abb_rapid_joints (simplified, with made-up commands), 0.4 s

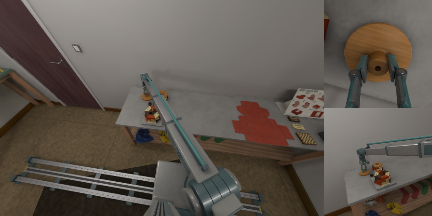R joints -30 81 229 229 0 -81 3, 835 453 34, 0 0 -100, -46 89 0, 35. Torso joints 552. Base. Camera 28 180 899, 60 8 -80, 14 -99 0
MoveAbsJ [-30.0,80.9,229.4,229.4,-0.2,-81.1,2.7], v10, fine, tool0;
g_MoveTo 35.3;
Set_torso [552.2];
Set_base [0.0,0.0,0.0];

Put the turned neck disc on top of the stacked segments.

MoveAbsJ [-30.1,83.9,215.7,215.7,-0.2,-84.2,3.3], v150, fine, tool0;
g_MoveTo 0.0;
